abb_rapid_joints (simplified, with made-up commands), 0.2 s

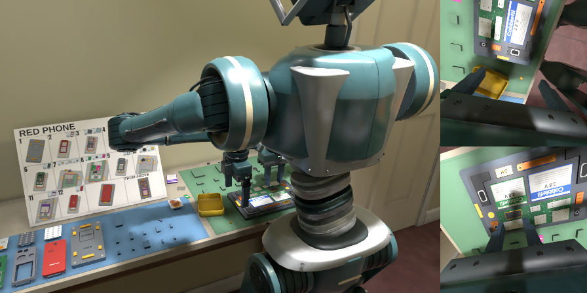R joints 84 24 -123 111 -110 60 -87, 337 -81 42, 0 0 -100, -1 100 0, 37. L joints 62 36 -99 129 57 -86 7, 265 94 81, 0 0 -100, -100 0 0, 110. Torso joints 474. Base. Camera -518 461 656, 84 -34 -44, -37 -93 0
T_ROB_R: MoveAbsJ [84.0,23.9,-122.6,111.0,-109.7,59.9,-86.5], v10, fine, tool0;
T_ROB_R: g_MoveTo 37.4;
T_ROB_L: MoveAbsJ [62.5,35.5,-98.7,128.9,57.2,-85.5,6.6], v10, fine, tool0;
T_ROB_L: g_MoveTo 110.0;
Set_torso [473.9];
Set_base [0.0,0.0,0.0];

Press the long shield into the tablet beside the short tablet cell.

T_ROB_R: MoveAbsJ [83.5,22.8,-123.9,112.2,-111.4,59.3,-83.7], v100, fine, tool0;
T_ROB_R: g_MoveTo 1.4;
T_ROB_L: MoveAbsJ [62.5,35.5,-98.6,129.0,57.4,-85.6,6.6], v10, fine, tool0;
Set_torso [473.0];
Set_base [0.0,0.2,0.0];
